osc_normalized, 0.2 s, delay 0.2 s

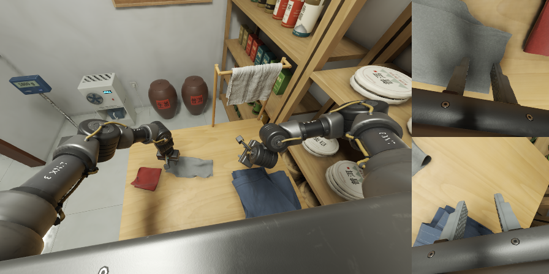R 460 -245 985, 57 0 -82, 64 -63 44, 42. L 533 126 827, 0 0 -100, 24 97 0, 33. Base. Head -9 54. Camera 122 -11 1624, 58 -9 -81, -15 -99 0

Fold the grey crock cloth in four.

[0.000, 0.000, 0.000, 0.000, 0.000, 0.000, 0.24, 0.001, -0.005, -0.020, 0.000, 0.000, 0.000, 0.40, 0.000, 0.000, 0.000, 0.000, 0.000]
